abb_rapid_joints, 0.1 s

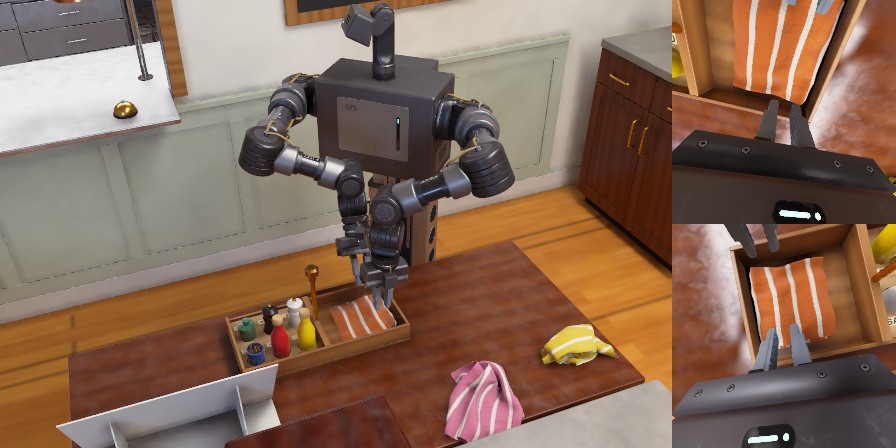R joints 94 -9 -110 112 -65 -35 -18, 435 100 91, 42 32 -85, 70 -71 8, 18. L joints 105 25 -119 108 -62 2 36, 515 187 105, 8 -3 -100, -70 71 -8, 18. Torso joints 765. Base. Camera 1725 701 1272, -73 -38 -57, -43 90 -4
T_ROB_R: MoveAbsJ [94.4,-9.0,-109.6,112.1,-64.7,-35.3,-18.0], vmax, fine, tool0;
T_ROB_R: g_MoveTo 18.1;
T_ROB_L: MoveAbsJ [104.8,25.1,-119.1,108.2,-61.9,1.6,36.1], vmax, fine, tool0;
T_ROB_L: g_MoveTo 17.6;
Set_torso [764.7];
Set_base [0.0,0.0,0.0];

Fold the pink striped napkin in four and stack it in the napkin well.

T_ROB_R: MoveAbsJ [95.6,-5.0,-107.2,113.6,-63.1,-31.6,-20.4], vmax, fine, tool0;
T_ROB_L: MoveAbsJ [106.2,21.1,-118.9,105.0,-64.8,4.8,36.7], vmax, fine, tool0;
